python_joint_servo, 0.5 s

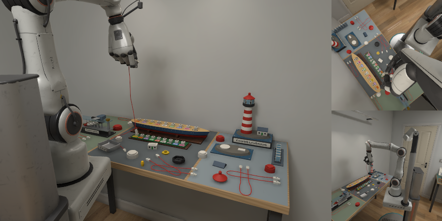R joints 11 -11 99 -40 100 139, 512 -147 437, 69 -14 -71, -73 -11 -68, 0, tips 23 53 154, 26 79 156, 9 65 88, -14 62 80, -31 60 72. Torso joints 554. Base. Camera -574 -410 534, 95 11 -29, 11 -99 -2
arm.servo_j([0.197, -0.189, 1.729, -0.700, 1.753, 2.419])
arm.gripper.move(0.000)
arm.move_thumb(0.023, 0.053, 0.154)
arm.move_index(0.026, 0.079, 0.156)
arm.move_middle(0.009, 0.065, 0.088)
arm.move_ring(-0.014, 0.062, 0.080)
arm.move_little(-0.031, 0.060, 0.072)
torso.move(0.554)
base.move(0.000, 0.000, 0.000)

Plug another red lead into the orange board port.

arm.servo_j([0.195, -0.183, 1.725, -0.709, 1.762, 2.419])
arm.move_thumb(0.027, 0.065, 0.148)
arm.move_index(0.028, 0.068, 0.151)
arm.move_middle(0.009, 0.065, 0.086)
arm.move_ring(-0.015, 0.063, 0.078)
arm.move_little(-0.031, 0.061, 0.070)
